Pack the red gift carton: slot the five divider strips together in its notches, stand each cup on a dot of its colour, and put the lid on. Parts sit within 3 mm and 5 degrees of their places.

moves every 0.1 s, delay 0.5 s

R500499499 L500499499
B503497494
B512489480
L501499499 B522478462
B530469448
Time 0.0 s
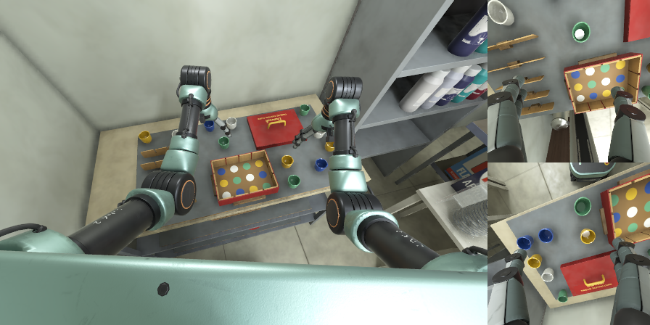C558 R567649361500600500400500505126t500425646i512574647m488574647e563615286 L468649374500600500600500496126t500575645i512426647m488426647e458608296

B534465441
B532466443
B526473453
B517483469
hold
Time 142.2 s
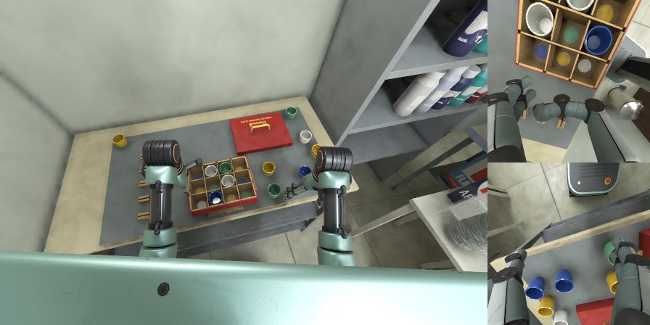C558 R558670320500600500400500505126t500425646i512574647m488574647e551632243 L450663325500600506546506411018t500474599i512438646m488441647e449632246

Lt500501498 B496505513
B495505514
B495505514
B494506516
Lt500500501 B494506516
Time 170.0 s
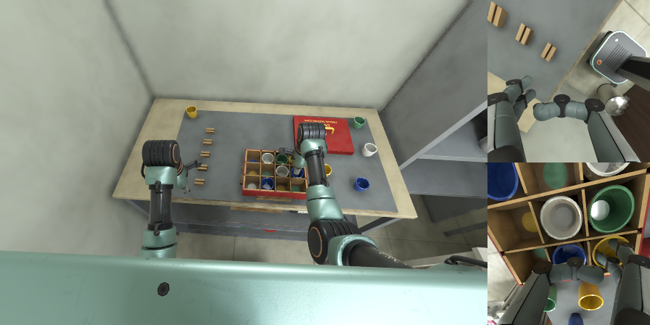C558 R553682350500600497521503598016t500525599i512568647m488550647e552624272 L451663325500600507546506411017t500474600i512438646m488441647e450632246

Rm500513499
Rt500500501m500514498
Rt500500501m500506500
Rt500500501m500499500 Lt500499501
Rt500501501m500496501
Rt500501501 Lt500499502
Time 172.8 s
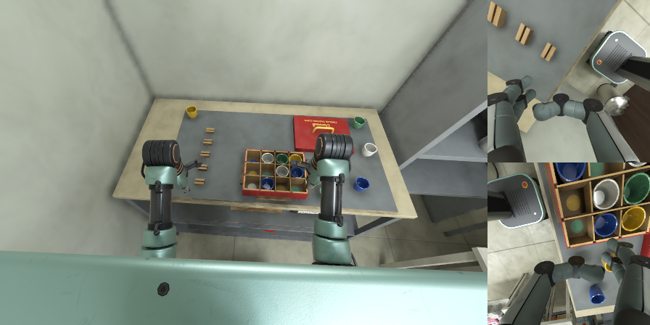C558 R557662326500600505521495598019t500526599i512565646m488559647e551631248 L451663325500600507546506411018t500474599i512438646m488441647e450632247

Rt500501501 Lt500499501 B500500499
Rt500501501 Lt500499502 B501501493
Rt500501502 B503503482
Rt500500501 B506504469
Rt500499498 Lt500501498 B508506457
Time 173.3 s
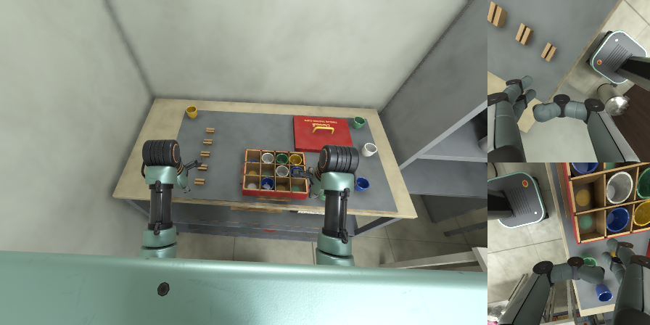C558 R558663320500600506521494598019t500526599i512565646m488559647e551632242 L451663326500600507546506411018t500474598i512438646m488441647e450632247

B510507446
B511509436
B512509429
B513510425
B514510423
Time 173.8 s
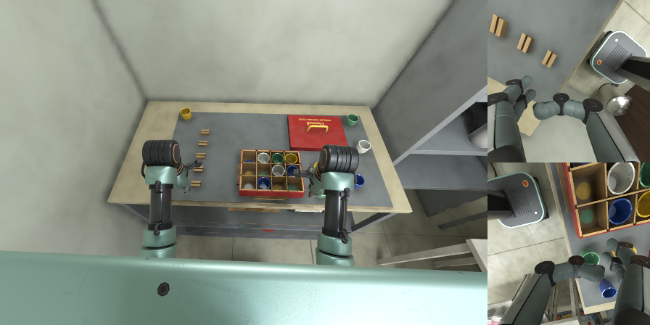C558 R558663321500600506521494598019t500526601i512565646m488559647e551632243 L451663326500600507546506411017t500474601i512438646m488441647e450632248

Rt500500501 B514510423
Lt500499501 B513509427
Rt500501502 B512508433
Lt500499502 B511508440
Rt500501502 Lt500499502 B509507449
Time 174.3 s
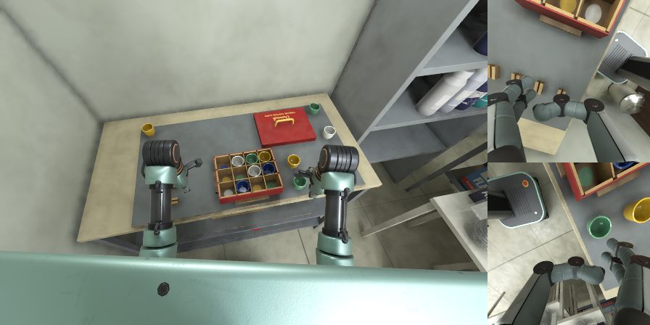C558 R558663320500600506521494598019t500525598i512565646m488559647e551632242 L451663326500600507546506411018t500475598i512438646m488441647e451632247

Rt500500501 Lt500500501 B507505459
Rt500499498 Lt500501498 B505503472
B503502484
Lt500501498
hold
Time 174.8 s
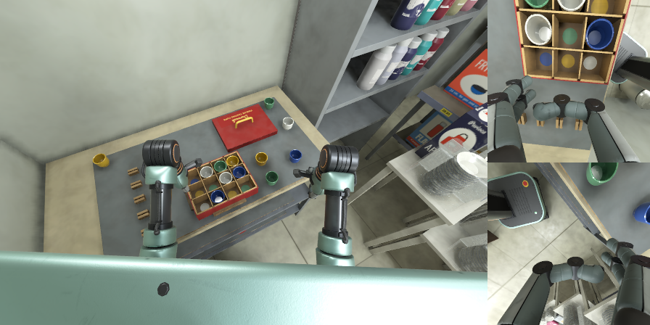C558 R558663320500600506521494598019t500526600i512565646m488559647e551632242 L451663325500600507546506411017t500474600i512438646m488441647e451632247

hold
hold
Lt500500501
Rt500501501
Lt500499501
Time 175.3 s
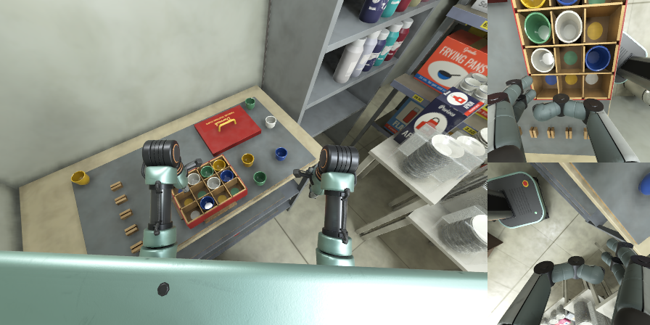C558 R558663320500600506521494598019t500525599i512565646m488559647e551632242 L451663325500600507546506411018t500474599i512438646m488441647e450632246

Rt500501502 Lt500499501
Rt500501502 Lt500499502
Rt500500501 Lt500500501
Rt500499498 L493500500t500501498
L480501501
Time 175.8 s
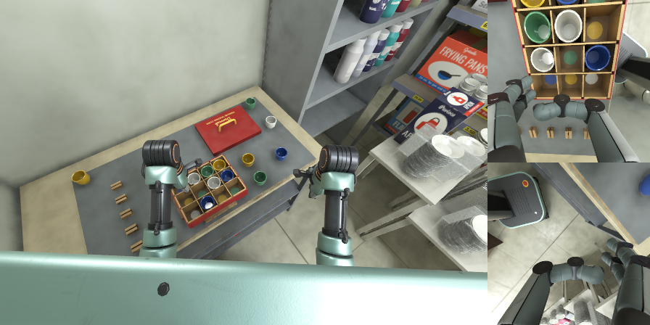C558 R558663320500600506521494598019t500526599i512565646m488559647e551632242 L451663325500600507546506411018t500474599i512438646m488441647e450632247

Rt500499498 L464502502499500500500
L451504502
L443504503
L443504503499500500500
Rt500500501 L444503503499500500500t500500501
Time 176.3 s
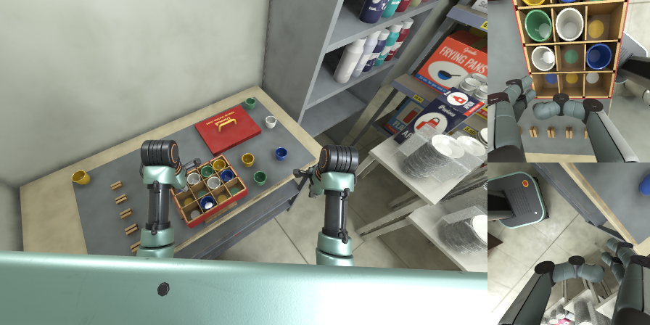C558 R558663320500600506521494598019t500526600i512565646m488559647e550632242 L448663326500600507546506411018t500474599i512438646m488441647e448632247

L444502503t500499501
Rt500501501 L444501503499500500500t500499501
Rt500501501 L443502503t500499502
Rt500501502 L444502503
Rt500500501 L443501503500500500500
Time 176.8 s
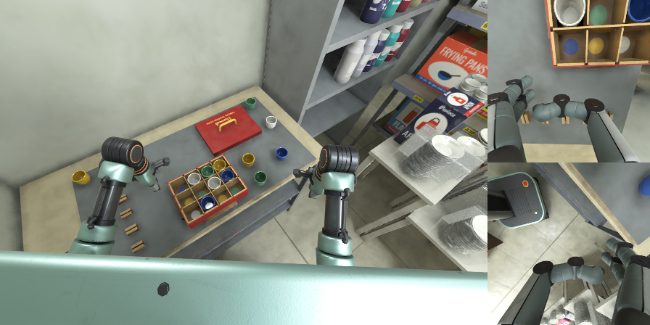C558 R558663320500600506521494598019t500525598i512565646m488559647e551632242 L422665328500600505546504411018t500475598i512438646m488441647e413627249

Rt500499498 L443500503499500500500t500501498
L445499504
L445499504
L445500503500500501500
L445501503499500501500
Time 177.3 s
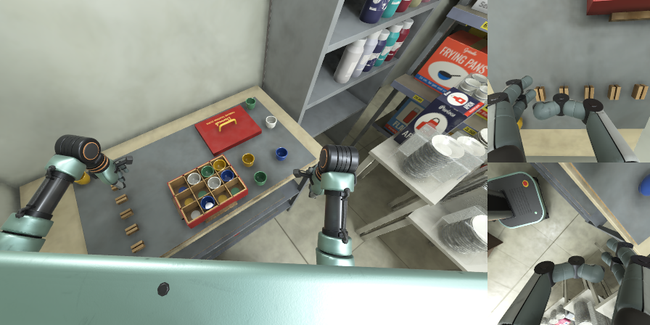C558 R558663320500600506521494598019t500526601i512565646m488559647e551632242 L390667330500600503546503411017t500474601i512438646m488441647e385609249

L448502503
Rt500500501 L456504503499500501500
L465507502t500500501
Rt500501502 L479509500t500499501
L491509499t500499502
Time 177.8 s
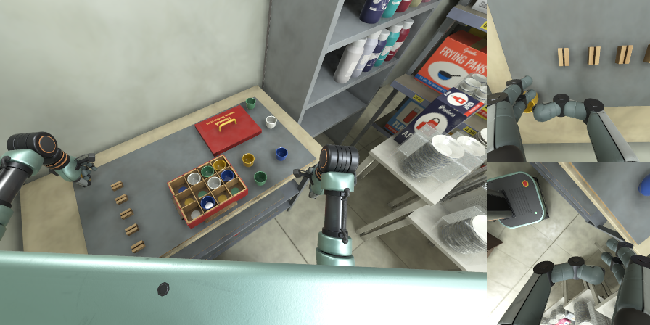C558 R558663320500600506521494598020t500525598i512565646m488559647e551632242 L359668333501600501546501411018t500474599i512438646m488441647e376598254

Rt500501502 L500506499t500499502
Rt500500501 Lt500500501
Rt500499498 Lt500501498
hold
Lt500501498
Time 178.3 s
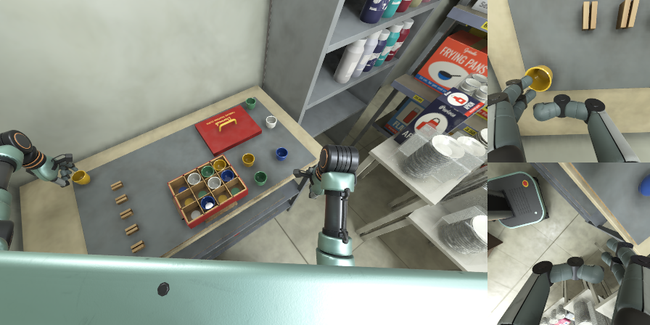C558 R558663320500600506521494598019t500526600i512565646m488559647e551632242 L340672334501600500546500411018t500474600i512438646m488441647e379597266

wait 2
L502498498
Lt500500501
Rt500501501 Lt500499501
Lt500499501
Rt500501502 Lt500499501
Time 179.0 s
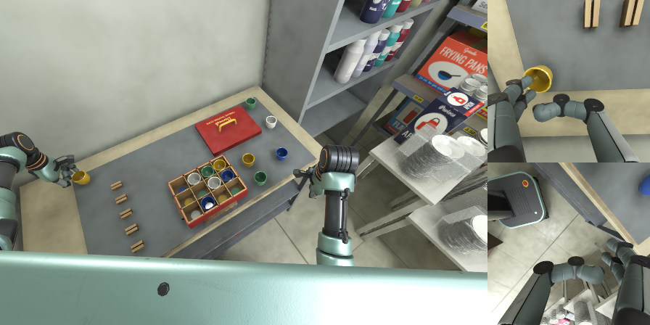C558 R558663320500600506521494598020t500525599i512565646m488559647e551632242 L340673334500600500546500411018t500475598i512438646m488441647e380598267

Rt500501502 L500499499t500499502
Rt500500501 L499505499500499500500t500500501
Rt500499498 L499512499t500501498
L500518499
Rt500499498 L501519499
L501515500
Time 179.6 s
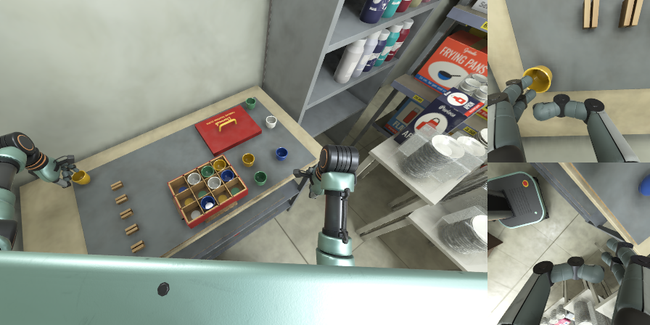C558 R558663320500600506521494598019t500526600i512565646m488559647e551632242 L340673334500600500546500411017t500474600i512438646m488441647e380598267

L501510499
L501504499
Rt500500501 Lt500500501
L501499498
Rt500501501 Lt500499501
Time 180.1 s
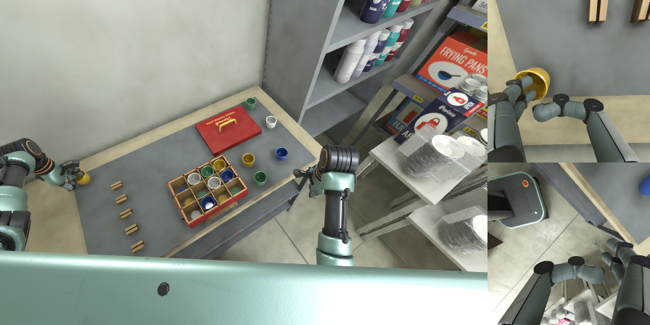C558 R558663320500600506521494598019t500526599i512565646m488559647e551632242 L340681334500600500547500412018t500474598i512438646m488441647e383599271

Rt500501501 L501498499t500499502i500496501m500508500
Rt500501502 Lm500509500
Rt500500501 Li500496500m500509500
Rt500499498 Lt500501498i500497500
Lm500502500
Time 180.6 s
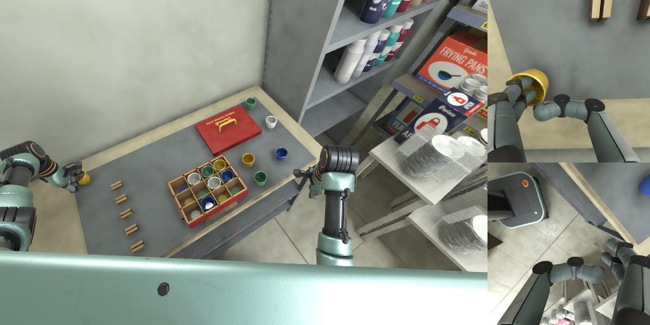C558 R558663320500600506521494598019t500526599i512565646m488559647e551632242 L340684334500600500547500412018t500474599i512438646m488441647e385600274

Li500496499m500502500
Li500494498m500503500
Li500493498m500504500
Li500492497m500505500
Rt500500501 Li500491497m500507500
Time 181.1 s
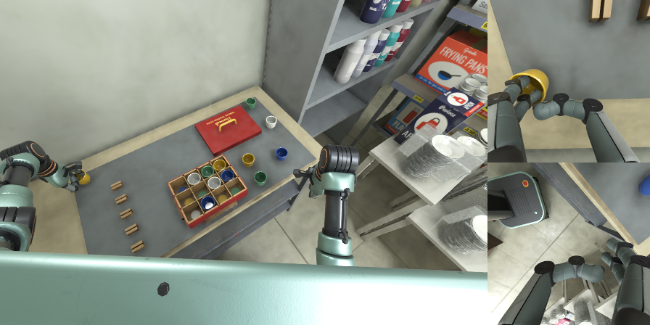C558 R558663320500600506521494598019t500526600i512565646m488559647e551632242 L340684334500600500547500412015t500474600i512433647m488450647e385600274

Rt500501501 Lt500499501m500508500
Rt500501501
Rt500501502
L501497499
L501490499
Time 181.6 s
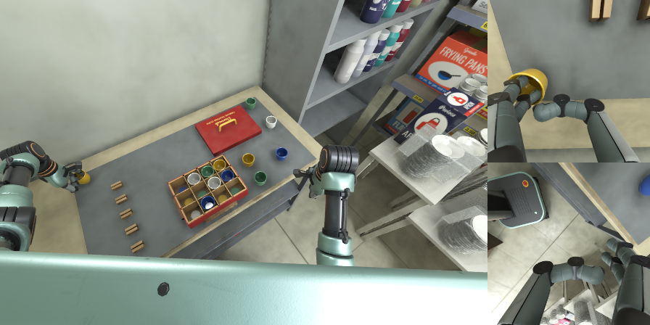C558 R558663320500600506521494598020t500525598i512565646m488559647e551632242 L340684334500600500547500412017t500474599i512431647m488449646e385600274

Rt500499498 L502480498
L506469498
L513464498
L530469497
L547479496
L558487495500501500500
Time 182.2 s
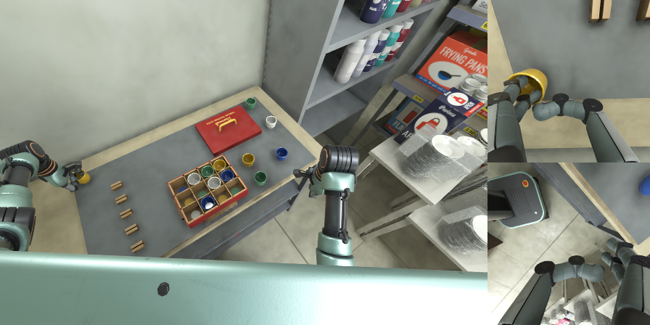C558 R558663320500600506521494598018t500527601i512565646m488559647e551632242 L340682334500600500547500412017t500474600i512431647m488449646e384600273

L562492494500503499500
Rt500501501 L563496493500505499500
L562498491500506499500
Rt500501502 L561499489500506499500
L561499488500506499500
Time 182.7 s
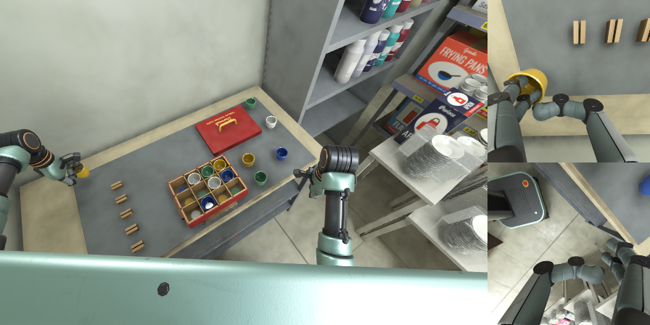C558 R558663320500600506521494598019t500526599i512565646m488559647e552632242 L351668334500600500547500412016t500473599i512431647m488449646e377597259

L561499486500506500500
Rt500499498 L561499484500507500500
L561499482500507500500
Rt500499498 L560499482500507499500
L558499480500506499500
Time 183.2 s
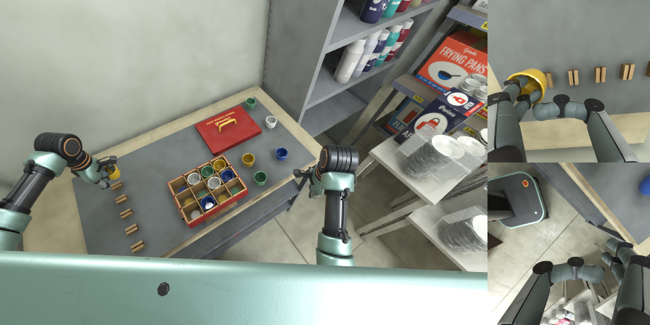C558 R558663320500600506521494598019t500526600i512565646m488559647e551632242 L384666330500600500539500408016t500473599i512431647m488449646e380603250

L557499478500506500500
L556499478500507500500
Rt500500501 L551498479499507500500
L542499481499505500500
Rt500501501 L533499484500504500500
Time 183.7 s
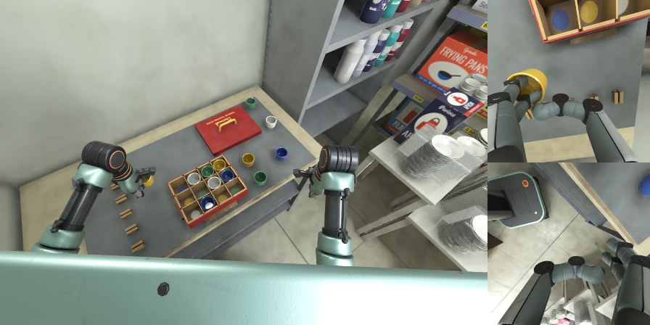C558 R558663320500600506521494598019t500526599i512565646m488559647e551632242 L416666321500600500527500404016t500473600i512431647m488449646e399620244

Rt500501502 L518503490500503500500
L507506496
L500506499
Rt500499498
hold
